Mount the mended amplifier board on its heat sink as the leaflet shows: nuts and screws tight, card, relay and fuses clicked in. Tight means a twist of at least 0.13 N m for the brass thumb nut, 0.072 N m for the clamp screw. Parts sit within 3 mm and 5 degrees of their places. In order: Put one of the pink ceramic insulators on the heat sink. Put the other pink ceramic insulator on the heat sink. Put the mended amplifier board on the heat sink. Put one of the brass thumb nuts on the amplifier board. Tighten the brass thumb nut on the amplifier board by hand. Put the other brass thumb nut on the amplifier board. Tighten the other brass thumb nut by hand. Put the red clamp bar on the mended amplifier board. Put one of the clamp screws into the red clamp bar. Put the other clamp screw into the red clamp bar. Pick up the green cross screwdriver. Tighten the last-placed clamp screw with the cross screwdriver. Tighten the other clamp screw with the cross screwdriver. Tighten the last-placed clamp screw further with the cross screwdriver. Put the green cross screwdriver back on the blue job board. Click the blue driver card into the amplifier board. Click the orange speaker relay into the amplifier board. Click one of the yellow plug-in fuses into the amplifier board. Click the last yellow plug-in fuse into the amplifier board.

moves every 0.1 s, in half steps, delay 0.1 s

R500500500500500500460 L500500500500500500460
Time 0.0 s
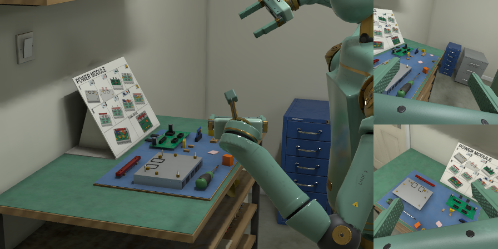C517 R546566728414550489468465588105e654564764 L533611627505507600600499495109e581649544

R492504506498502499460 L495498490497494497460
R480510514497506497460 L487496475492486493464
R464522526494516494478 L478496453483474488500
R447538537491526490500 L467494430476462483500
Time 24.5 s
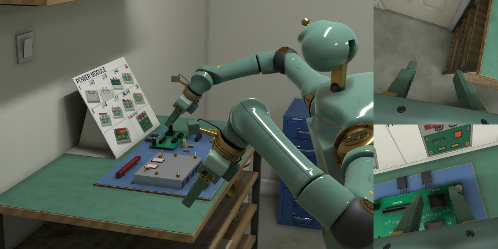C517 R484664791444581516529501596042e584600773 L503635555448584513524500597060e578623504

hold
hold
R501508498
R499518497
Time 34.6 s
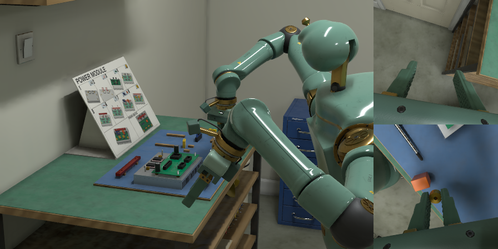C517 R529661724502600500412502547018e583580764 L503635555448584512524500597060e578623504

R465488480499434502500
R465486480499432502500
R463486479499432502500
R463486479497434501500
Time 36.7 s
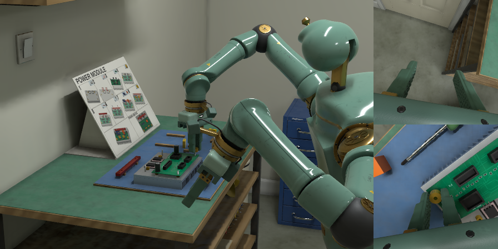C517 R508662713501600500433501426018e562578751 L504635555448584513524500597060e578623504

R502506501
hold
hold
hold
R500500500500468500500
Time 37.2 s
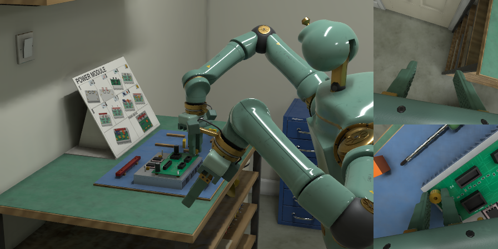C517 R508663713501600500433501426018e561578751 L504635555448584513524500597060e578623504

R500504500500438500500
R500504500500452500500
R500504500500490500500
R502502501502544501500
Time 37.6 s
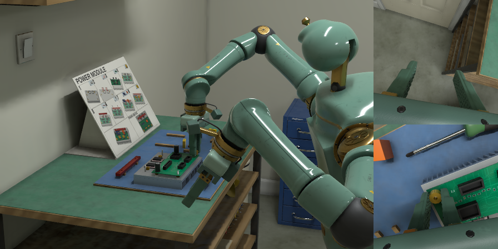C517 R508664713501600500457500410018e561579751 L503635555448584513524500597060e578623504

R502500501502586501500
R503500499500606500500e500500500
R503500499500608500500
R503500499500608500500e501506504
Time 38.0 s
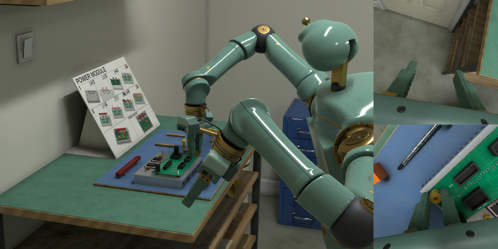C517 R508664713501600500413501451018e561578751 L504635555448584513524500597060e578623504

R503500499500610500500e500518513
R503500499500610500500
R503500499500610500500
R501500498500610500500
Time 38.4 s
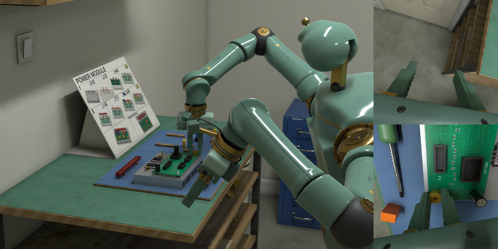C517 R508664713501600500408501539018e561580752 L504635555448584513524500597060e578623504

R501500498500610500500
R501500498500610500500e500500500
R500500500500610500500
R500500500500610500500
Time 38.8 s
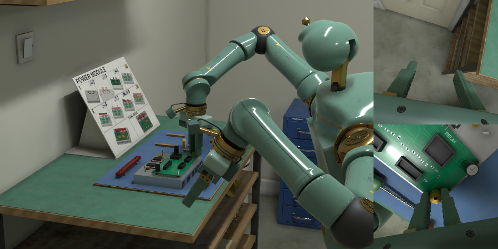C517 R508664713501600500455501590018e561579751 L504635555448584513524500597060e578623504

R500500500500610500500
R500500500498610499500
R500500500498608499500e501502503
R500500500500610500500
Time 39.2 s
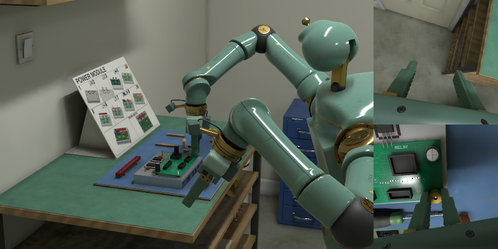C517 R508664713501600499534500594018e561578751 L504635555448584513524500597060e578623504

R500500500500610500500e500508506
R500500500500610500500e501514511
R500500500500610500500
R500500500498610499500
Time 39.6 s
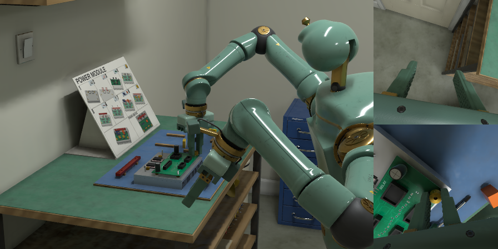C517 R508664712501600499592500540018e561580752 L504635555448584513524500597060e578623504

R500500500498610499500
R500500500501610498500e497498497
R500500500501610498500
R500500500501610498500
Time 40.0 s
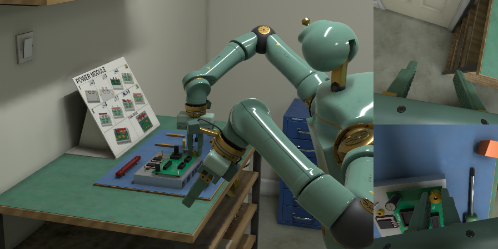C517 R508664712500600500592499461018e561579751 L504635555448584513524500597060e578623504

R500500500501602498500
R500500500500566500500
R500500500500526500500
hold
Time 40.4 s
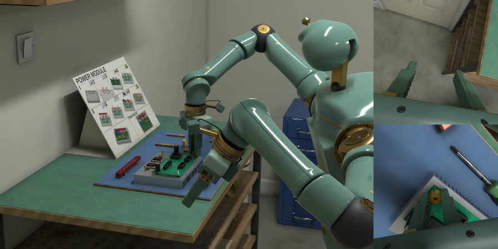C517 R508664713501600500554500416018e561577750 L504635555448584513524500597060e578623504

hold
R500500500500498500510
R500500500500498500507
hold
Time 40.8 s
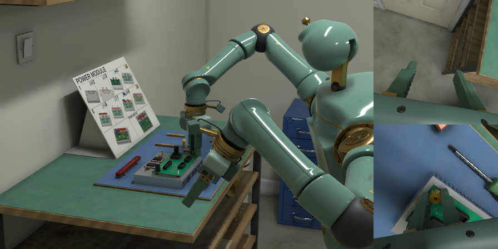C517 R508664713501600500555500416028e561577750 L504635555448584513524500597060e578623504

hold
R502498501500494500500
R504498501500458500500
R504498501500418500500e505508510
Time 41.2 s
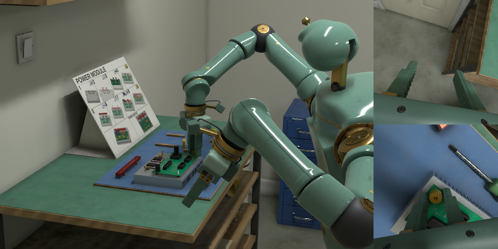C517 R508664713501600500565499424025e561577750 L504635555448584513524500597060e578623504

R502500501500400500500
R502500501500396500500
R500498500499394502500
R500498500499394502500
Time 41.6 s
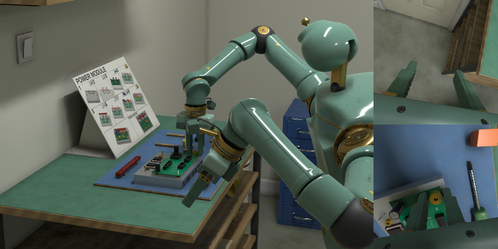C517 R508664713501600500598499479025e561579751 L503635555448584513524500597060e578623504

R500500500500394500500e500508506
R500500500500396500500
R502500501500396500500
R502498501499396502500
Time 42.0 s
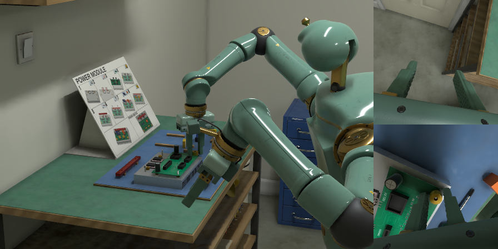C517 R508665713501600500578500562025e561580752 L504635555448584513524500597060e578623504

R500498500499396502500
R500500500500396500500e499506504
R500500500500394500500
R502500501500394500500
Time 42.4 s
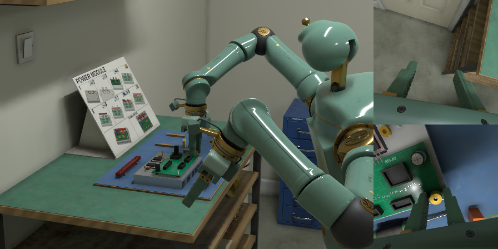C517 R508665713501600499522500598025e561581752 L504635555448584513524500597060e578623504

R503498499500396500500
R501498498500396500500
R500498500499396502500e501506504
R502500501499394502500
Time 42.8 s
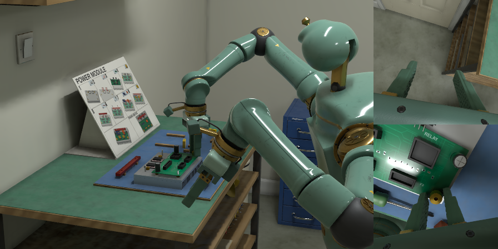C517 R508664712502600500448501585025e561581752 L504635555448584513524500597060e578623504

R502500501500394500500
R501498498500394500500
R501498498500396500500e499504502
R502498501500396500500
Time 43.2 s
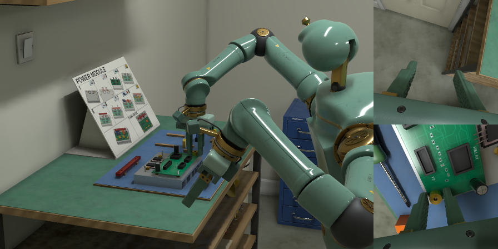C517 R508664712501600500403501523025e561581753 L504635555448584513524500597060e578623504

R501498503500396500500
R502498501500396500500
R502498501500394500500
R502498501500394500500e501506504
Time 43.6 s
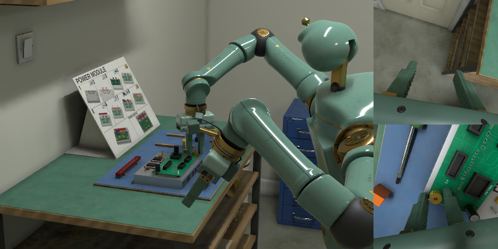C517 R508664713501600500419501441025e561581753 L504635555448584513524500597060e578623504

R500498500500396500500
R500500500500404500500
R500500500500438500500
hold
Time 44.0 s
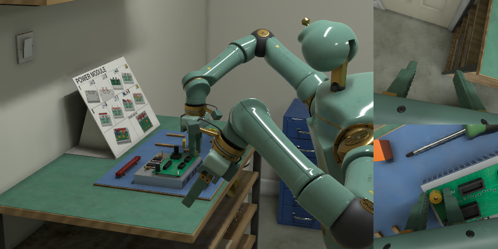C517 R508664713501600500468501405025e561582753 L504635555448584513524500597060e578623504

R502498501500496500500
hold
hold
R502500501500502500484
hold
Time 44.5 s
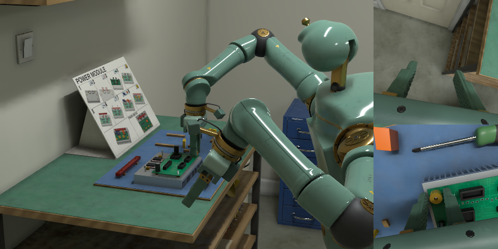C517 R508664713501600500472500404018e561582753 L504635555448584513524500597060e578623504

hold
hold
R500500500500506500500
R500500500500542500500
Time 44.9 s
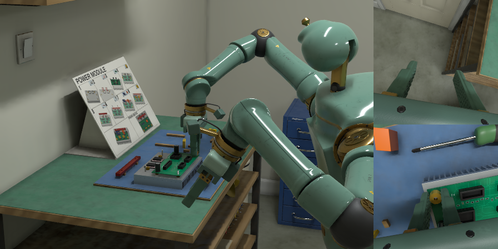C517 R508664713501600500470501404018e561582753 L504635555448584513524500597060e578623504

R500500500500582500500
R500500500500600500500e499504502
R500500500500604500500
R500500500500604500500
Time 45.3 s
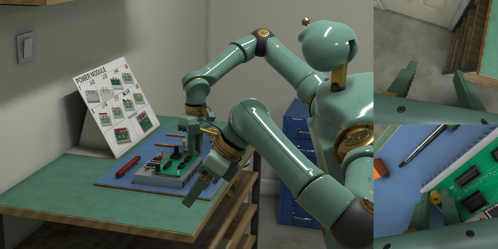C517 R508664713501600500417501444018e561582753 L504635555448584513524500597060e578623504

R500500500500604500500
R500500500500604500500e499502502
R501500498500606500500
R501500498500606500500
